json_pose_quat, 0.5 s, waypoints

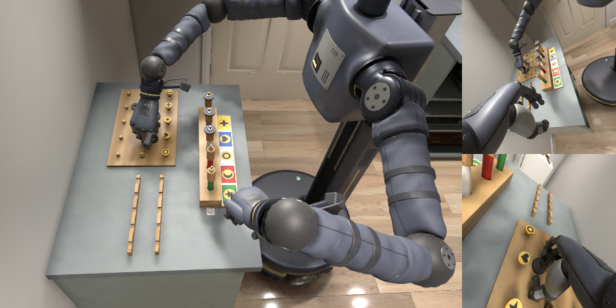R 598 -49 -3, 0 0 -100, 39 92 -1, 27, tips 16 18 107, 16 75 108, 6 44 74, -10 40 66, -22 39 59. L 414 390 204, 0 0 -100, -21 98 0, 31, tips 15 -24 124, 24 -70 125, 6 -70 125, -10 -40 66, -21 -39 60. Base. Camera 571 695 829, -19 -61 -77, -98 21 8
{"right": {"position": [0.598, -0.049, -0.003], "rotation": [0.002, -0.201, -0.980, 0.003], "gripper": 0.027, "thumb": [0.016, 0.018, 0.107], "index": [0.016, 0.075, 0.108], "middle": [0.006, 0.044, 0.074], "ring": [-0.010, 0.040, 0.066], "little": [-0.022, 0.039, 0.059]}, "left": {"position": [0.414, 0.390, 0.204], "rotation": [0.001, -0.105, 0.994, 0.001], "gripper": 0.031, "thumb": [0.015, -0.024, 0.124], "index": [0.024, -0.070, 0.125], "middle": [0.006, -0.070, 0.125], "ring": [-0.010, -0.040, 0.066], "little": [-0.021, -0.039, 0.060]}, "base": [0.000, 0.000, 0.000]}

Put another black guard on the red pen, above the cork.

{"right": {"gripper": 0.018, "thumb": [0.017, 0.023, 0.107], "index": [0.017, 0.067, 0.108], "middle": [0.006, 0.044, 0.073], "little": [-0.021, 0.039, 0.059]}, "left": {"gripper": 0.030, "thumb": [0.016, -0.024, 0.124], "index": [0.024, -0.069, 0.125], "ring": [-0.010, -0.040, 0.065], "little": [-0.021, -0.039, 0.059]}}
